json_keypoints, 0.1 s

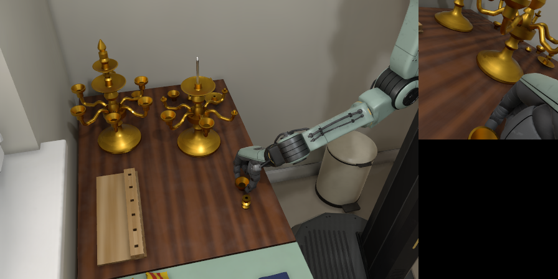R 487 79 35, 18 10 -98, 51 -86 1, 27, tips 19 23 149, 20 86 150, 8 52 89, -13 48 79. Base. Camera 553 948 1009, 4 -74 -68, -100 -5 0
{"arm": {"points": [465.3, 66.2, 152.1, 475.2, 98.9, 34.6, 499.5, 58.4, 34.9], "thumb": [18.9, 22.8, 148.6], "index": [19.6, 86.1, 149.8], "middle": [8.4, 52.2, 89.4], "ring": [-13.4, 48.4, 79.5]}, "base": [0.0, 0.0, 0.000]}

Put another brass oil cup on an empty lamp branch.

{"arm": {"points": [465.3, 66.2, 152.0, 479.2, 92.2, 34.6, 495.5, 65.1, 34.8], "thumb": [19.4, 28.3, 148.0], "index": [20.1, 82.5, 149.3], "middle": [8.3, 52.2, 88.0], "ring": [-13.4, 48.4, 78.0]}}
